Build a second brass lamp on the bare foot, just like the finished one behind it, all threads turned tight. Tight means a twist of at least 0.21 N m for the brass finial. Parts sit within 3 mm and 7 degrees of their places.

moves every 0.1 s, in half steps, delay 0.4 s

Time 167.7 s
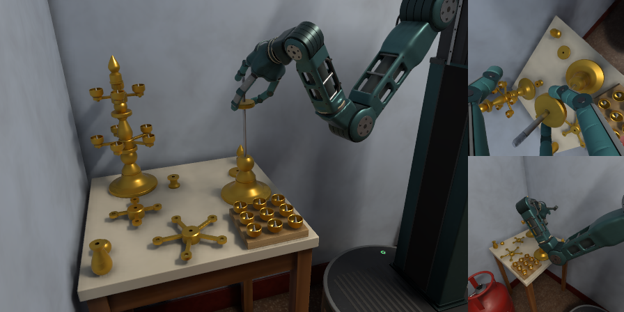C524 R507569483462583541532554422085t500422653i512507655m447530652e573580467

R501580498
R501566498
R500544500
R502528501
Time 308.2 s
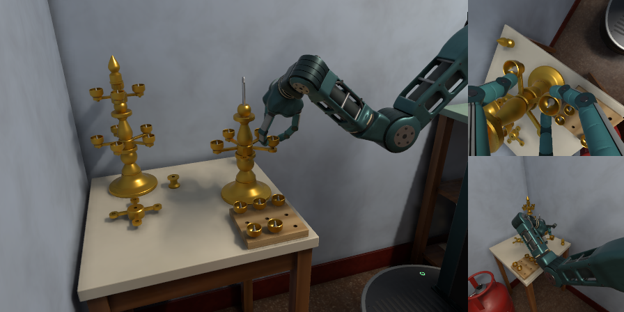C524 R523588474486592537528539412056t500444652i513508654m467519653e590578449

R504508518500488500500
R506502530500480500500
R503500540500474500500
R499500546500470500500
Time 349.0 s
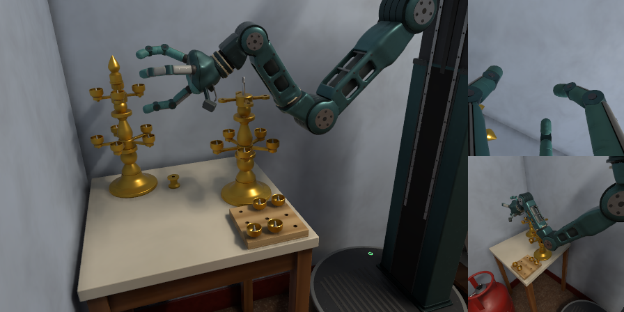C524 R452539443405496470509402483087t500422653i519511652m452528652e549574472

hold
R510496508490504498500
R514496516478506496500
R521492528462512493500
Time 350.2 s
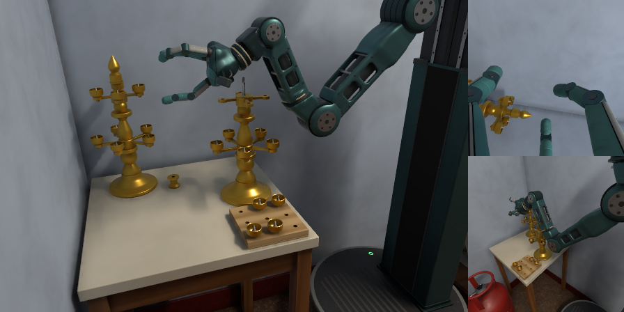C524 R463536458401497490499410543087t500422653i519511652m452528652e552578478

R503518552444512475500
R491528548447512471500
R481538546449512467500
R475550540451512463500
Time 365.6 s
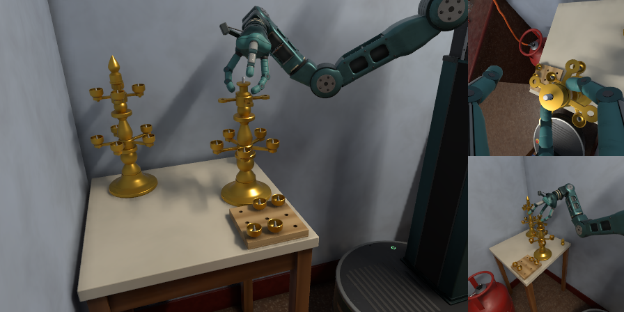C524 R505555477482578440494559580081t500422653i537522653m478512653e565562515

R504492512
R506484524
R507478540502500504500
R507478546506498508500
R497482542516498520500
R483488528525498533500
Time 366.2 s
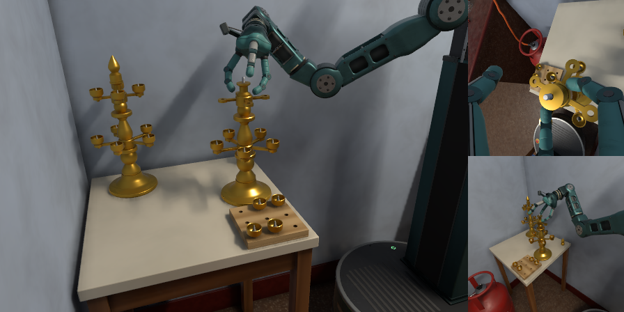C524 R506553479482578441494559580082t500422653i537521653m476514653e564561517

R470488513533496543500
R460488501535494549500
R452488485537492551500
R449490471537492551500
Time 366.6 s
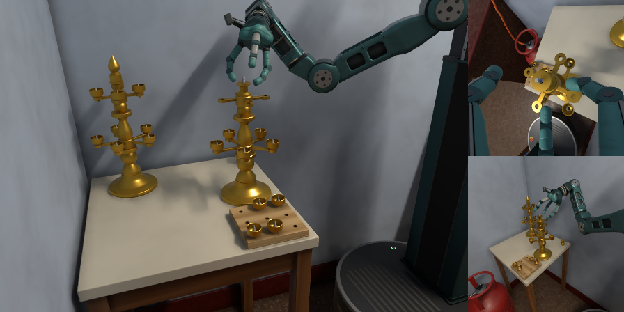C524 R506550487475580446487552584082t500422653i537521653m476514653e564559520

R449490455537490551500
R451494443537486549500
R457496433539484547500
R461500429541482543500
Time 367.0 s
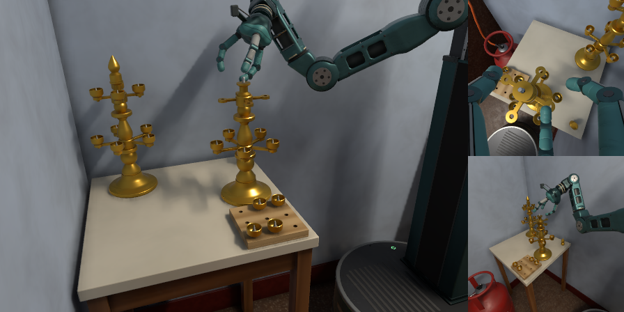C524 R496548487449578465470522593082t500422653i537521653m476514653e561557514

R469504429543480541500
R477510430545480539500
R485516432547478537500
R493520434549476533500
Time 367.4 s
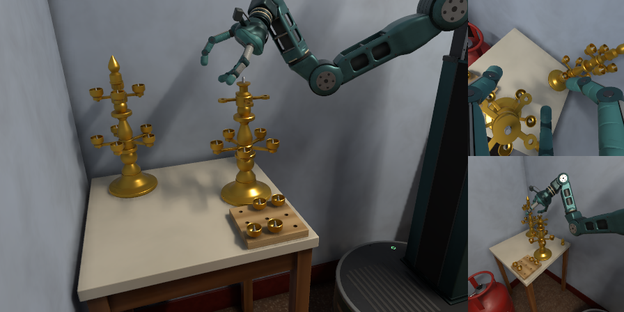C524 R486546475427565479460484590082t500422653i537521653m476514653e561559501

R501526438549476529500
R507530442549474527500
R513536446552474525500
R517538448554472521500
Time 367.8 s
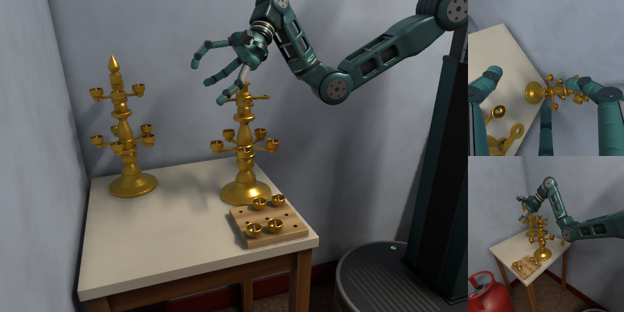C524 R481549460413547485456441568082t500422653i537521653m476514653e564562488

R523540452554472517500
R525540456554470515500
R529542459552468513500
R529542463552468511500
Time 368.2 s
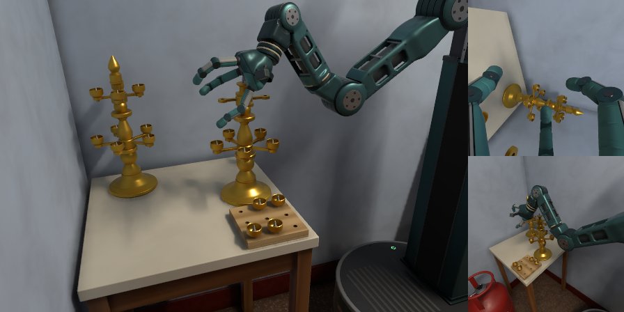C524 R482555449409538484459417538082t500422653i537521653m476514653e571567478

R531544467554468509500
R533544469554468507500
R535544471554468505500
R535544473552468503500
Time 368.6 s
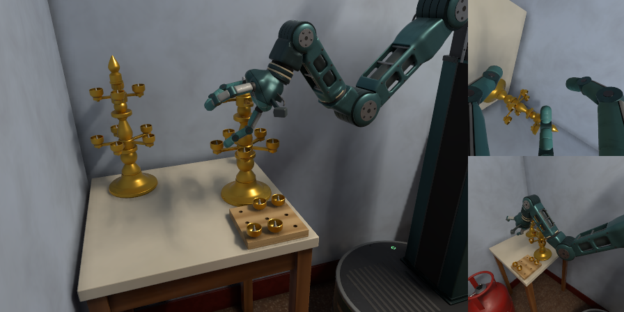C524 R489564439409536477466407490082t500422653i537521653m476514653e578572472

R535546475552466501500
R534544479552466501500
R532544483552466499500
R532544485554466499500
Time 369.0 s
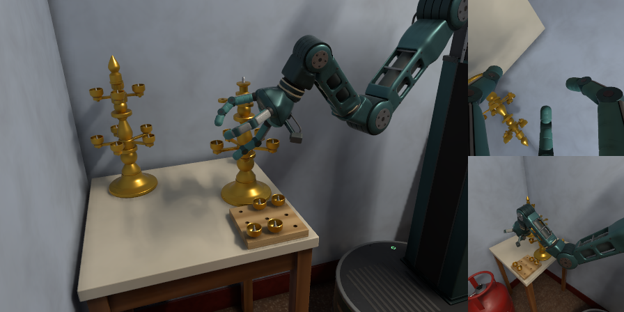C524 R495572433413541472475415453082t500422653i537521653m476514653e584576468

R530544487554466497500
R530544489552466497500
R528542493552466495500
R528542495552466495500
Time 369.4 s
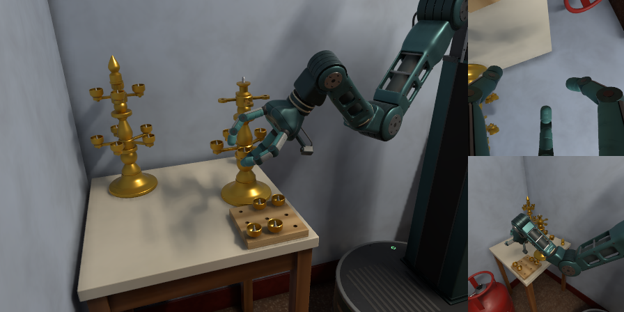C524 R502582429421552469491439421082t500422653i537521653m476514653e590579466

R526544499552466495500
R524544500552466493500
R522542502552466493500
R520540504552466493500
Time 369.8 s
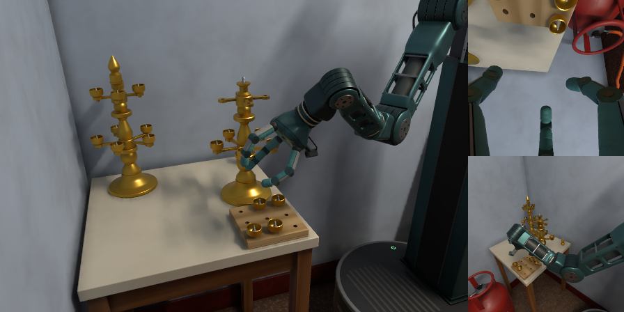C524 R508591427430566473512474404082t500422653i537521653m476514653e594581464

R518542506552466493500
R516540506552466493500
R514542506552466493500
R514540504550466493500
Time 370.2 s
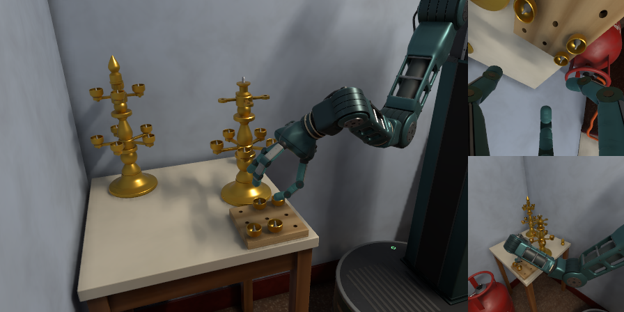C524 R513601428439577484535509407082t500422653i537521653m476514653e598583464

R512538504544470495500
R508532502536474495500
R506524502528480497500
R504516502520486498500
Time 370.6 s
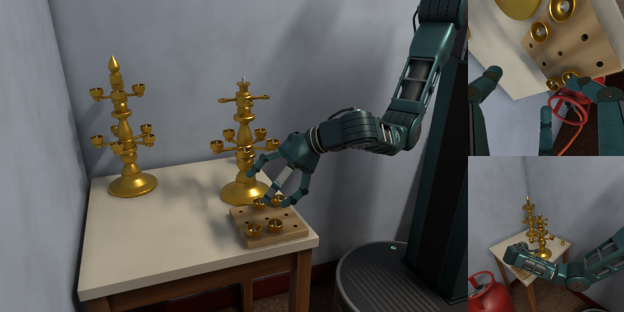C524 R517610430446584503560541431082t500422653i537521653m476514653e602585464

R504510500510492498500
hold
R500500500
hold
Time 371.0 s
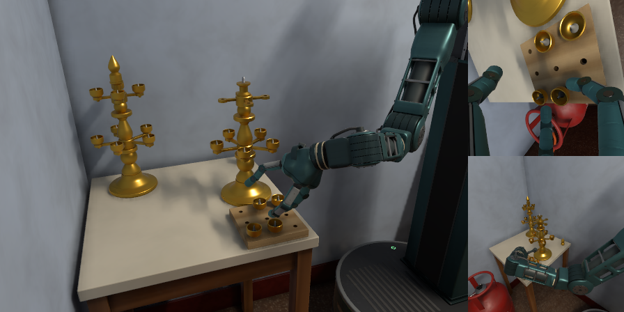C524 R518615430447584512569551450082t500422653i537521653m476514653e604586464

hold
hold
Ri491495501m490506500
Ri492495501
Ri491495501m490506500
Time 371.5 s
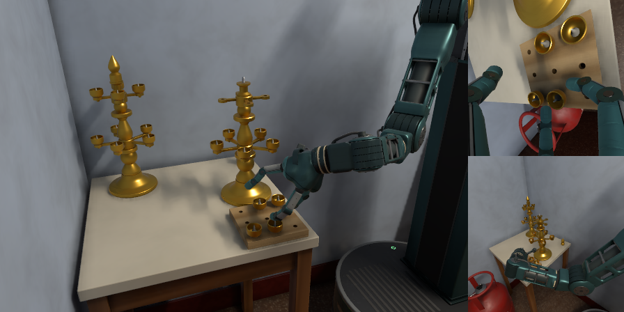C524 R519616430447584513571552453082t500422653i537521653m476514653e604586464

Ri490494500m489506500
Ri490494499m491505500
Ri491495499
Ri494497499
hold
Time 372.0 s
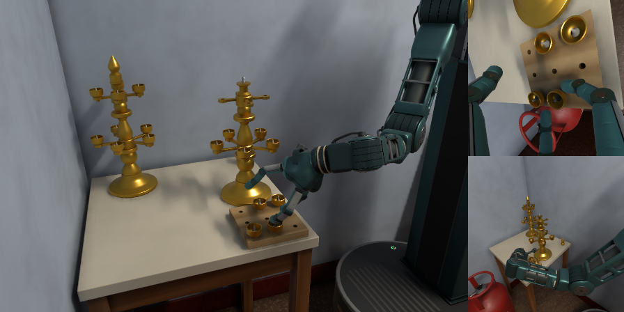C524 R519616430447584513571552453083t500422653i528516654m466520653e604586464

hold
R498516500t500498500
R498532498
R498536500
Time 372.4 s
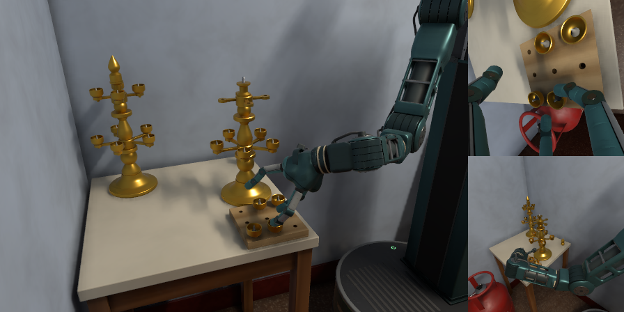C524 R519616430447584513571552453081t500422653i518510653m459524653e604586464

R500526500
R500514500
hold
R500500500
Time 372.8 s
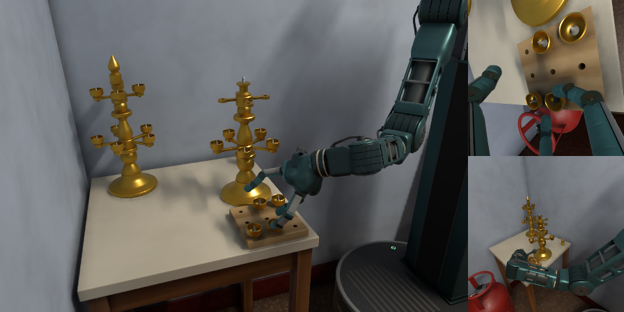C524 R518620430447584513571552453082t500420653i517510653m459524653e604586464

hold
Ri497499501m505497500
hold
Rm505497500
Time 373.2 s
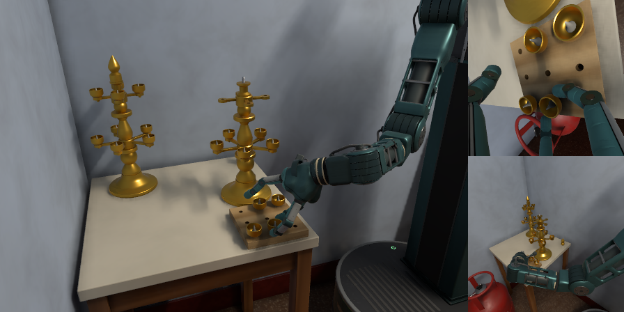C524 R518623430447584513571552453082t500420653i517510653m459524653e604586465

Ri496498499m505497500
Ri495497499m505497500
Ri495497499m505497500
Ri495497498m505497499
Ri494497497m506497499
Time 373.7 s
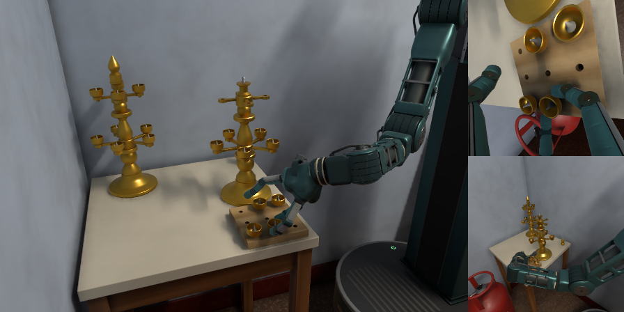C524 R518623430447584513571552453076t500420653i514508654m464521653e604586465

hold
hold
R500488500
R500476500
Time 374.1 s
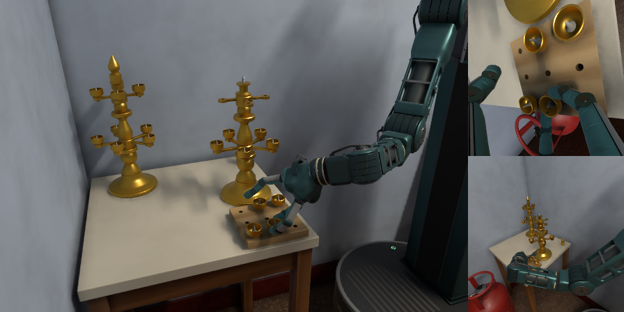C524 R518623430447584513571552453072t500420653i511506653m466520653e604586465

R498468500500502500500
R498462502500504500500
R492444508502508502500
R486424516502514502500
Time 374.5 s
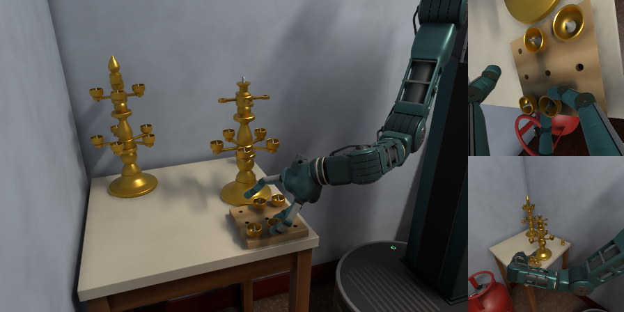C524 R518622430447584513571552453071t500420653i510506653m466520653e604586464

R480402524500518502500
R475390532500520500500
R473386535502520500500
R475386538502520502500
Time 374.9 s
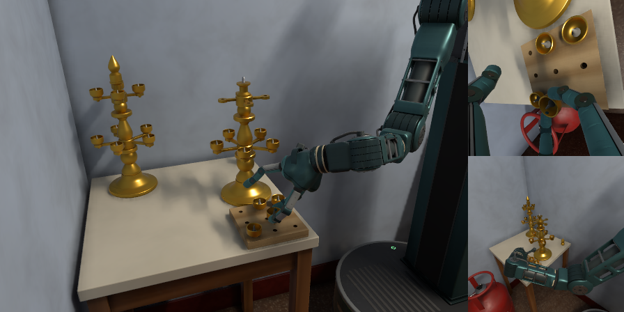C524 R517612431447583516569553450071t500420653i510506652m466520653e601584462

R477386540502518502500
R481386544500518502500
R483388550500518502500
R487392554500518502500
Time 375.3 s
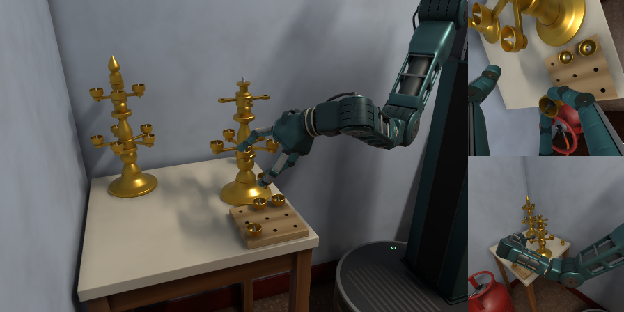C524 R512590438450583524561553441071t500420653i510506652m466520653e593576458

R491404554502516502500
R495422550502516500500
R497444540500512500500
R497464528500508500500
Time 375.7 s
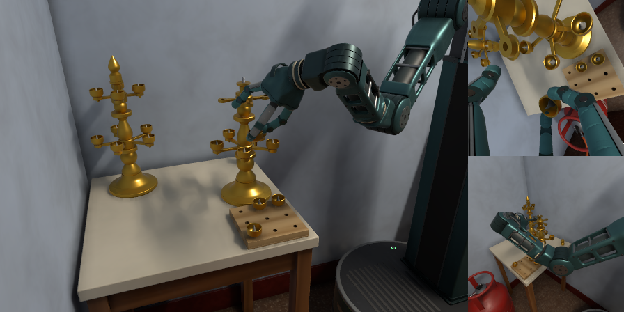C524 R509566448452582530552554434071t500420653i510506652m466520653e584566455

R500484514
hold
hold
R500500500
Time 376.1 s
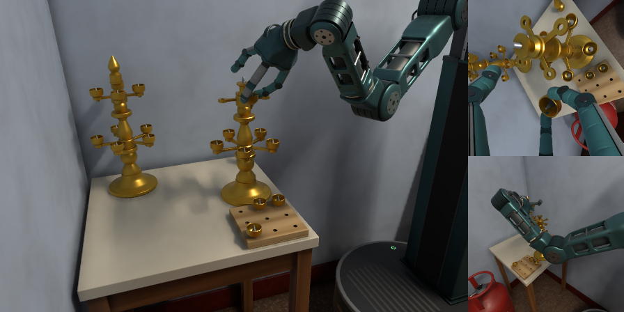C524 R508551457455582534545554429071t500420653i510506652m466520653e578559455

R500500504
R500500518498502500500
R499502534
R497504544
R497508542498500498500
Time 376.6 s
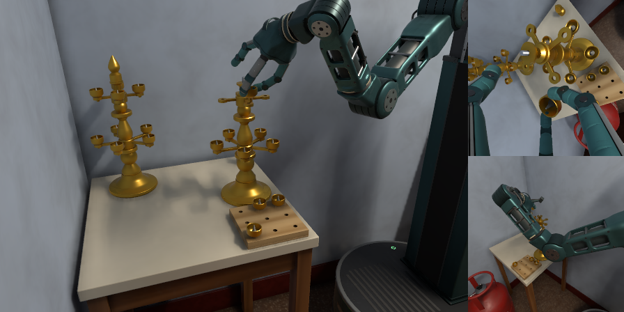C524 R508550459455582535544555429071t500420653i510506652m466520653e578559455

R499512528
R500514512498500500500
R500514502
R500512500
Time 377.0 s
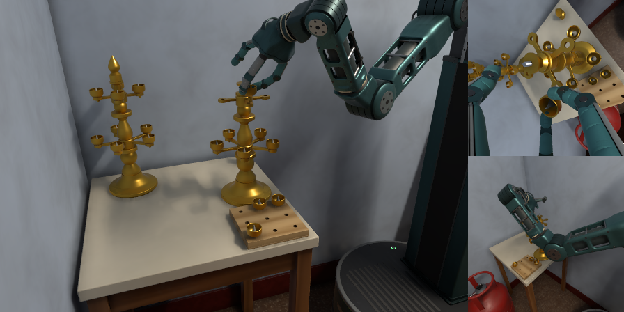C524 R507551465456583535544554428071t500420653i510506652m466520653e576562459

R500508500
hold
hold
hold
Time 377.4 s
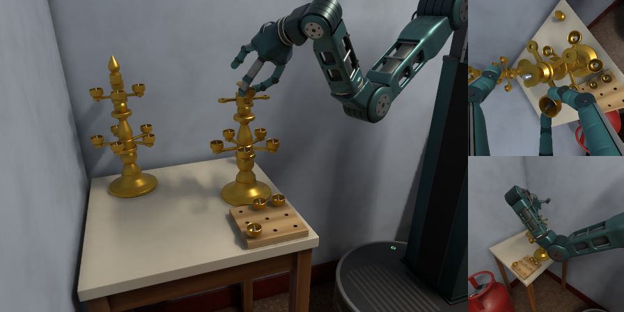C524 R507554468456583534544553427071t500420653i510506652m466520653e577564461

R502508500
R504514502
R518512506
R534504515
R542500525
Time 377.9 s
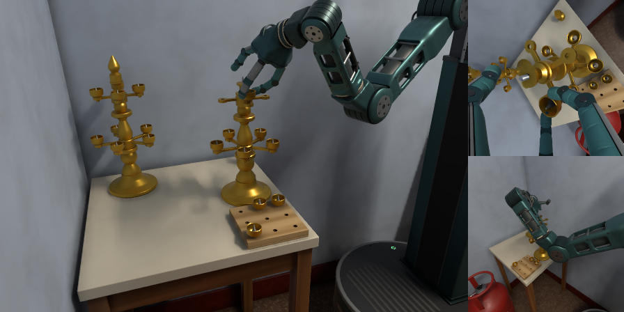C524 R507554468456583534544553427071t500420653i510506652m466520653e577565461

R539500533
R533500543
R525500549
R513500550
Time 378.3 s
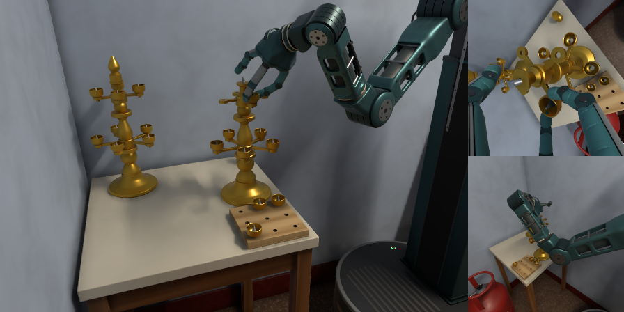C524 R512556470456583534544553427071t500420653i510506652m466520653e580569463

R505500548
R499500542
R495500532
R496500516
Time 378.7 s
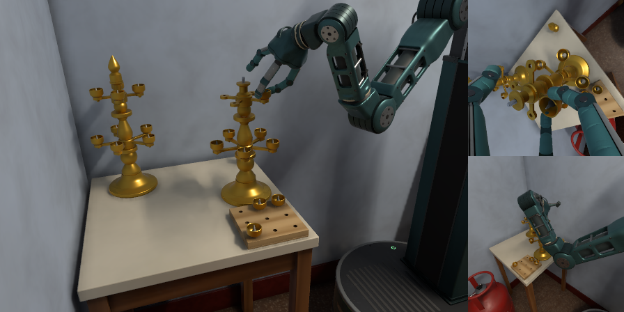C524 R518556479456583533544553427071t500420653i510506652m466520653e582573467

hold
hold
Ri503501500m495503501
hold
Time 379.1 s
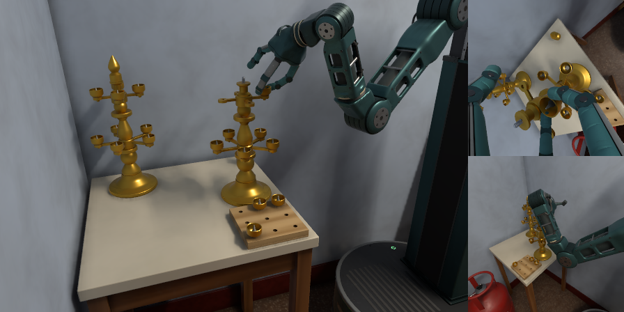C524 R518556486456583533544553427071t500420653i510506652m466520653e581574471

Rm494503501
Ri503501500m496502500
Rm498501499
Ri503502500m498501499
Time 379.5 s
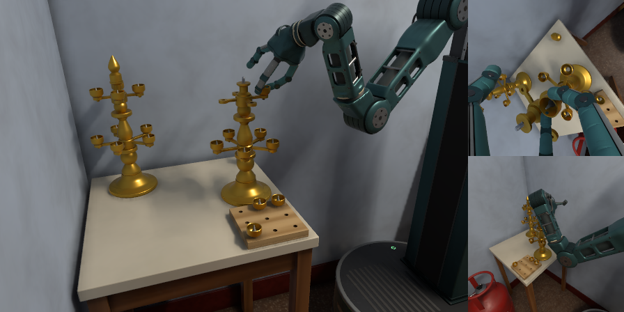C524 R518556487456583534544553427074t500420653i511506652m464521654e581574471

Ri503502500
Rm499501499
hold
hold
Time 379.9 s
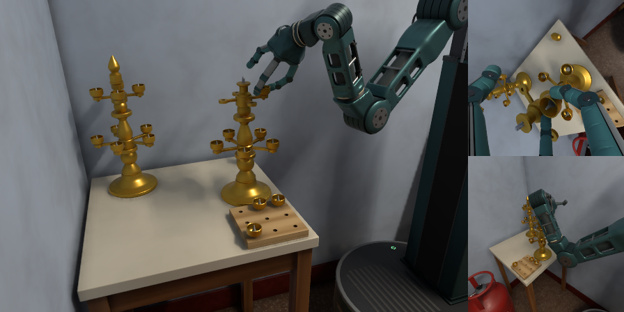C524 R518556487456583534544553427079t500420653i514508652m459524653e581574471

R500484500
R500468500
R500466496502500498500
R500476490506500498500
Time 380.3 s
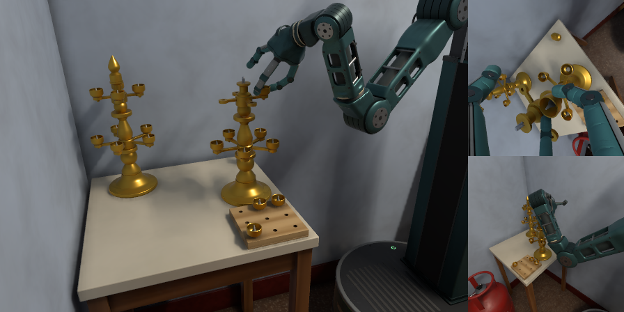C524 R518556487456583534544553427082t500420653i517510652m458524653e581574471

R498480480508498496500
R499482472510496494500
R499486462514492492500
R499492456516492492500
